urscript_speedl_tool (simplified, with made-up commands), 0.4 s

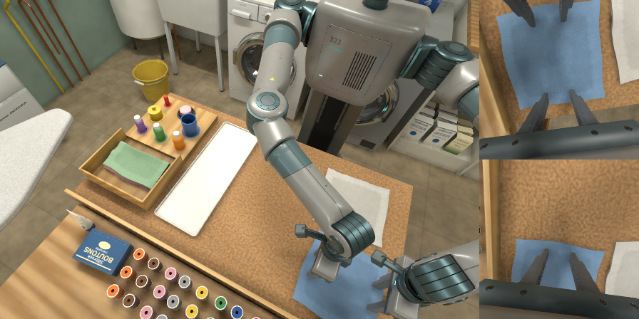R 224 760 168, 0 100 0, 48 0 88, 50. L 369 759 88, 0 100 0, 48 0 88, 50. Base. Camera 1585, 1 82 57, 100 -2 0

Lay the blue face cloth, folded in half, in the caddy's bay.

right: speedl(in_tool([0.001, 0.001, 0.016, 0.00, 0.00, 0.00]), a=5)
right: rq_move(155)
left: speedl(in_tool([0.000, 0.001, 0.017, 0.00, 0.00, 0.00]), a=5)
left: rq_move(156)
set_base([0.000, 0.000, 0.000])
